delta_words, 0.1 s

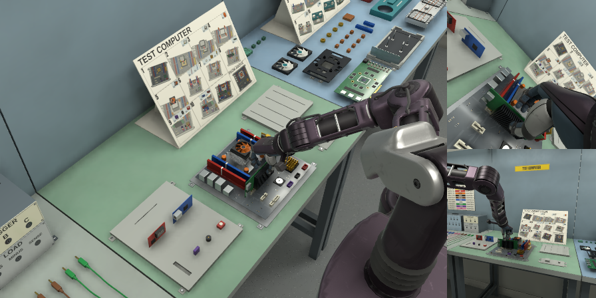R 111 956 858, 4 100 5, -79 0 61, 25, tips 13 20 104, 20 57 105, 5 58 105, -8 34 54, -18 33 49. Base. Camera 1043, 0 72 70, 100 0 0

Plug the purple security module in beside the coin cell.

R left 15 up 16 near 18 tipaway 0 open 1t500499500i500500500m500500500r500500500l500500501 B500500500
